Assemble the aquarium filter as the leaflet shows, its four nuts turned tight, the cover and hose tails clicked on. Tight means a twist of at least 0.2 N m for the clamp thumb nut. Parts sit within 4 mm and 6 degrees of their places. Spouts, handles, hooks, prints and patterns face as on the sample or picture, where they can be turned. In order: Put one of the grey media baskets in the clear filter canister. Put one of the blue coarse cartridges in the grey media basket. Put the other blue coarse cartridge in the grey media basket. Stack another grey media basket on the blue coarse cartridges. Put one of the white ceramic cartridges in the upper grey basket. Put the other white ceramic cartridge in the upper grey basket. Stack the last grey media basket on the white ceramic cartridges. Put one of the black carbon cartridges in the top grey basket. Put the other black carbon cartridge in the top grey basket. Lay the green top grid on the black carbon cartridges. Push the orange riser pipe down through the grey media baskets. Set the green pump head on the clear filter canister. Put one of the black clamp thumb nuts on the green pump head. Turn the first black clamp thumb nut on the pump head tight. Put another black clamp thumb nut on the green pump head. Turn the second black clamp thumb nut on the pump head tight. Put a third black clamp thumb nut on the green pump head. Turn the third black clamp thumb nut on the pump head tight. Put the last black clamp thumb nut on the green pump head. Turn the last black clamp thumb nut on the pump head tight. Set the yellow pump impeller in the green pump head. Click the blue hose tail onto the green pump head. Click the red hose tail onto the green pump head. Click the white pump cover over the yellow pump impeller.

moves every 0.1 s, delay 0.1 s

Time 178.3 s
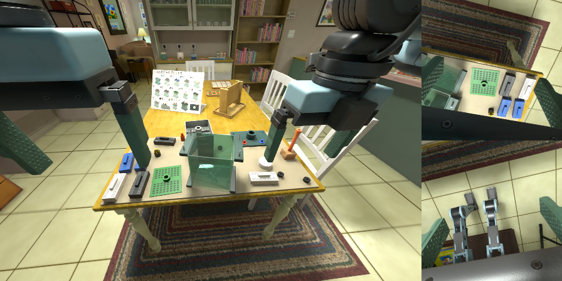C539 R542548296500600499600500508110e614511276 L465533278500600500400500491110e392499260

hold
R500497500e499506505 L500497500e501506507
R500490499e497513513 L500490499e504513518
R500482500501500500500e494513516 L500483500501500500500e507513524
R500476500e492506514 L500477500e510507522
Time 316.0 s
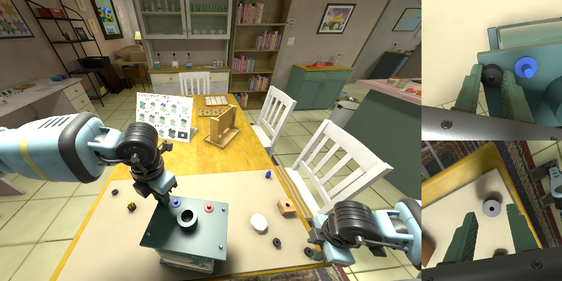C539 R584644282500600499483499401036e643554247 L465600303501600500582499442025e390538281

L500500500500554500500
L499500500500554500500e500501500
L499501500500554500500
L499501500500554500500
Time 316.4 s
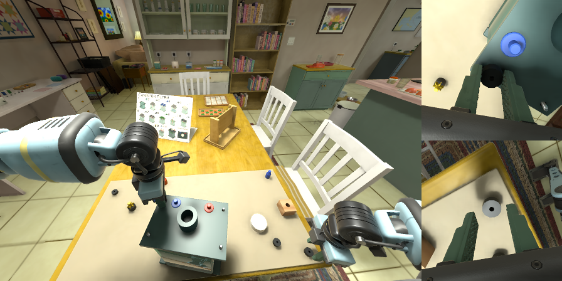C539 R584644282500600499483499401036e643553247 L465600303501600500514499401025e390539281

L499501500500554500500
L499501500500554500500e500500500
L499501500500555500500
L499501500500555500500
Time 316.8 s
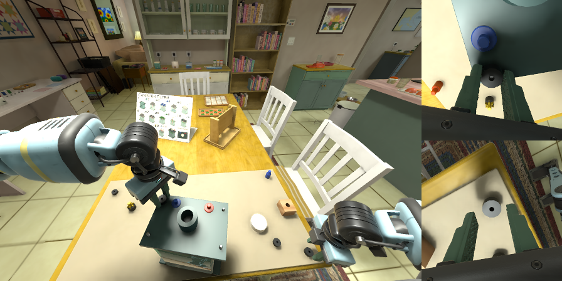C539 R584643282500600499483499401036e643553247 L465600303501600499437500422025e390540281

L499501500500554500500
L499501500501554500500e500500500
L500501500500554500500
L500501500500553500500
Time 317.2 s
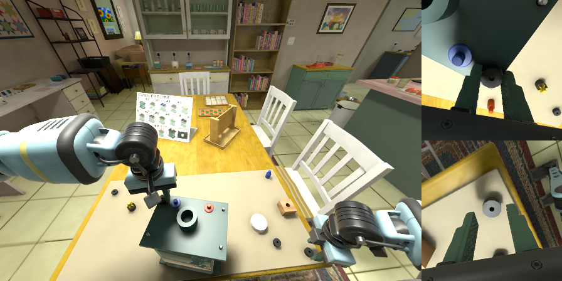C539 R584643282500600499483499402036e643553247 L465600303501600500400501492025e390541281

L500501500500554500500
L500501500500551500500e500500500
L500501500500546500500
L500501500500536500500
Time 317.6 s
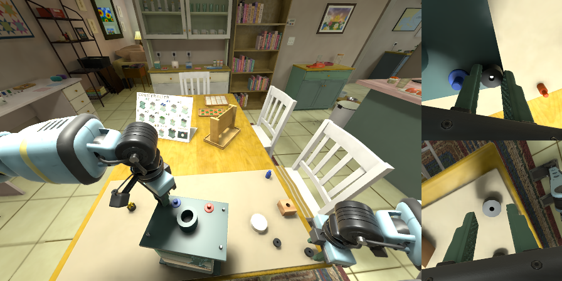C539 R584643282500600499483499402036e643553247 L465600303501600500423501564025e390542281

L500500500500525500500
L500500500500513500500
hold
L500500500500501500500
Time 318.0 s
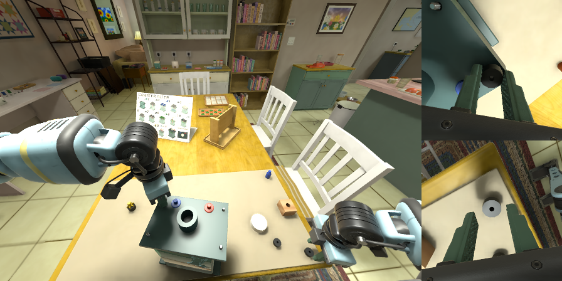C539 R584643282500600499483499401036e643553247 L465600303501600500447501585025e390542281

hold
hold
L500500500500491500510
L500500500500480500508
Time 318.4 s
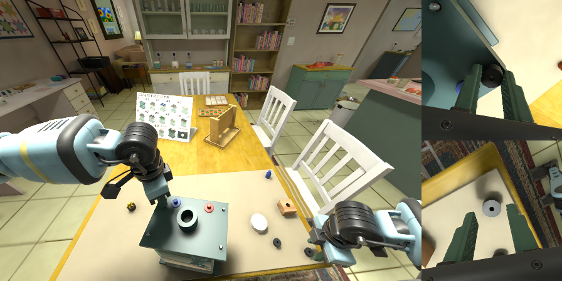C539 R584643282500600499483499401036e643553247 L465600303501600500446501584025e390542281

L500500500500468500500
L500500500500458500500e501496500
L500500500500451500500
L500500500500448500500
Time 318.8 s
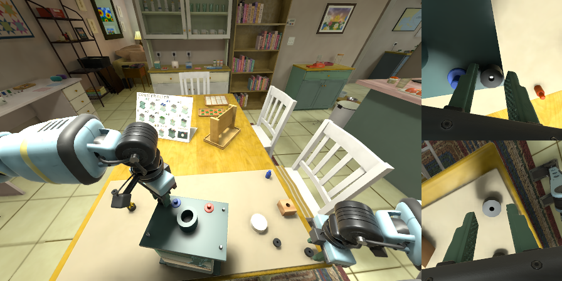C539 R584643282500600499483499401036e643553247 L465600303500600500411501546033e390542281

L500501500500446500500
L500500500500445500500e501496500
L500500500500445500500
L500499500500446500500
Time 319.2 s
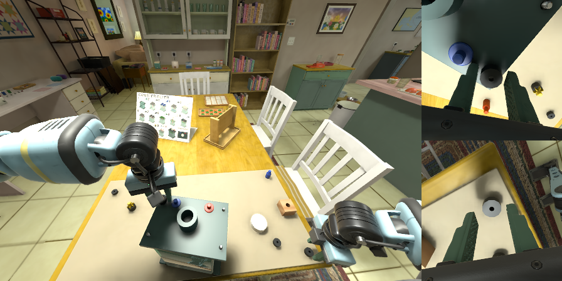C539 R584643282500600499483499401036e643554247 L465600303500600500406500467033e390541281

L500500500500446500500
L500500500500446500500e500496500
L500500500500446500500
L500499500500446500500
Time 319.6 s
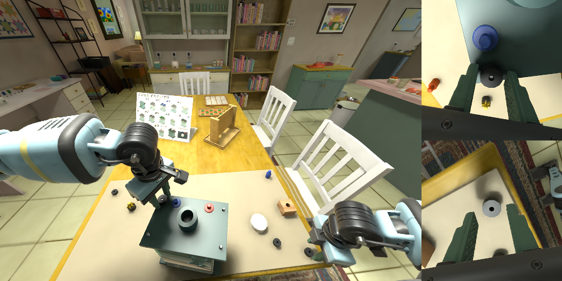C539 R584643282500600499483499401036e643553247 L465600303500600499459500409033e390540281

L500500500500445500500
L500500500500445500500e499496499
L500500500500446500500
L500500500500446500500
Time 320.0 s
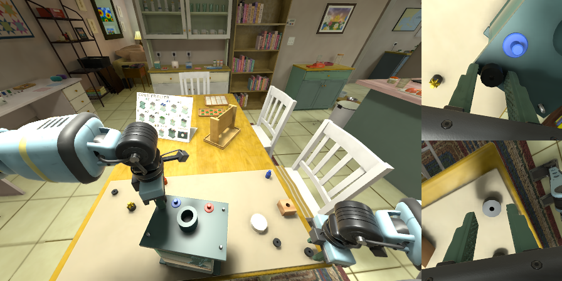C539 R584643282500600499483499401036e643554247 L465600303501600500539499408033e390539281

L500501500500446500500e501497500
L500500500500446500500
L500499500500446500500
L500500500500446500500e501496500
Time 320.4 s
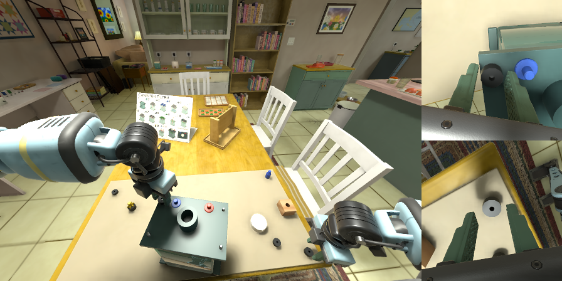C539 R584644282500600499483499401036e643554247 L465600303501600500590499456033e390538281

L500500500500449500500
L500500500500454500500
L500500500500464500500
L500500500500476500495
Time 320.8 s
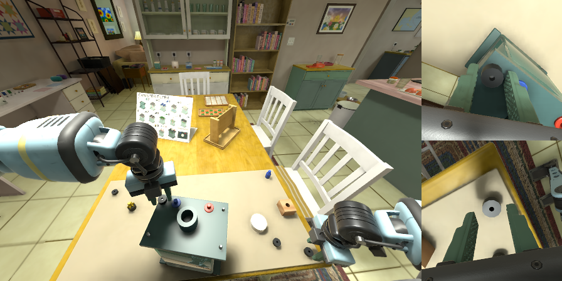C539 R584644282500600499483499401036e643554248 L465600303501600500593499537033e390537280

L500500500500495500500
L500500500500513500495
L500500500500528500495e500498500
L500500500500538500495
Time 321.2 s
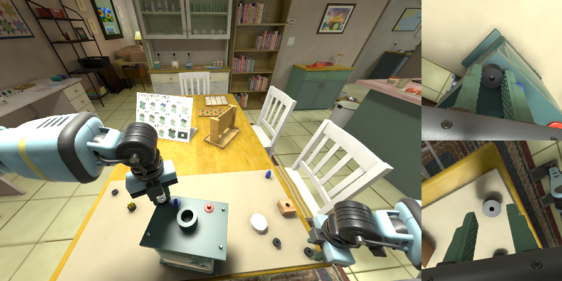C539 R584644282500600499483499401036e643554247 L465600303501600500593499536024e390538280

L500500500500544501500
L500500500500547501495
L500500500500549500500
L500500500500549500500e500500500
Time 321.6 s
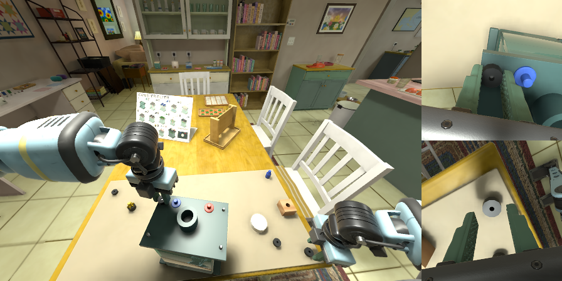C539 R584643282500600499483499401036e643553247 L465600303500600500595499470024e391538281

L500500500500550500504
L500500500500550500500
L500500500500549500500
L500500500500549500500
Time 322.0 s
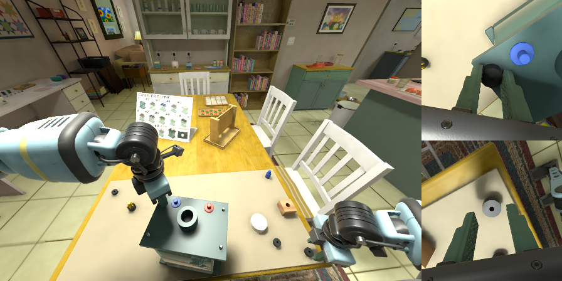C539 R584643282500600499483499401036e643553247 L465600303500600500557499418023e390539281

L500500500500549500500e500500500
L499500500500549500500
L499500500500550500500
L499500500500549500500
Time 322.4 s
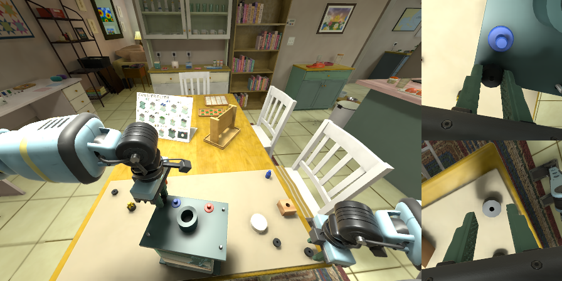C539 R584643282500600499483499401036e643553247 L465600303501600500478500403023e390540281

L500500500500549500500e500500500
L500500500500549500500
L500500500500547500500
L499500500500543500500
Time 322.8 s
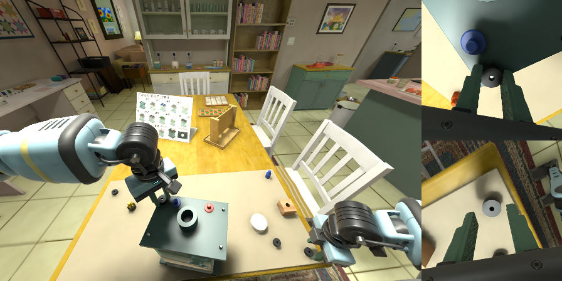C539 R584643282500600499483499401036e643553247 L465600303501600500419500442023e390541281

L500500500500534500500
L500500500500525500504
L500500499500514500504
hold
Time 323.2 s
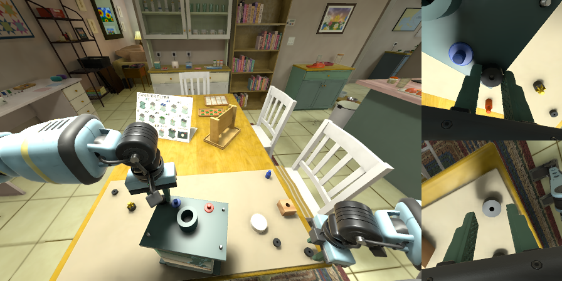C539 R584643282500600499483499401036e643553247 L465600303501600500402501481025e390542281

hold
hold
hold
L500500500500506500500e501496500
L500500500500512500500
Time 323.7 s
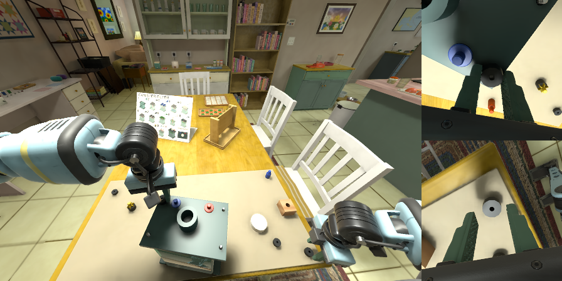C539 R584643282500600499483499401036e643554247 L465600303501600500401501484025e390542281

L500500500500518500500
L500500500500521500504
L500500500500519500500
L500500500500513500500
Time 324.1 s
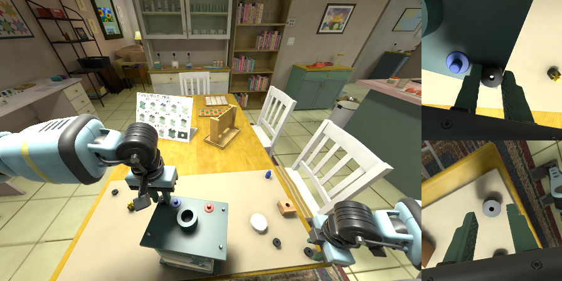C539 R584644282500600499483499401036e643554248 L465600303501600500400501510025e390541281

L500500500500507500500
hold
hold
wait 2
L500500500500504500500
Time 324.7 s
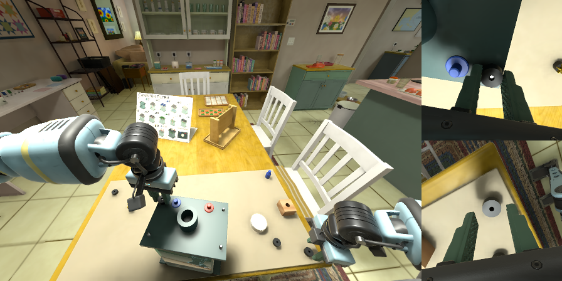C539 R584644282500600499483499401036e643554248 L465600303501600500402501519024e390542281

L500500500500509500500
L500500500500514500500
L500500500500518500500
L500500500500516500504
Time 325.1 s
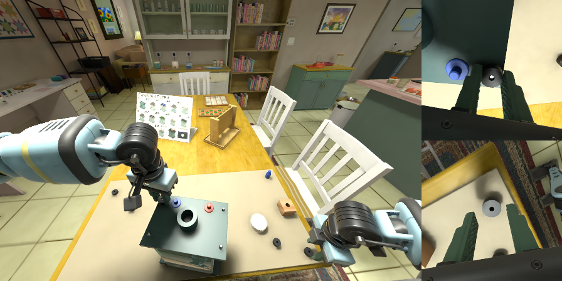C539 R584644282500600499483499401036e643554247 L465600303501600500405501531024e390542281

L500500500500512500500
L500500500500507500500
hold
hold
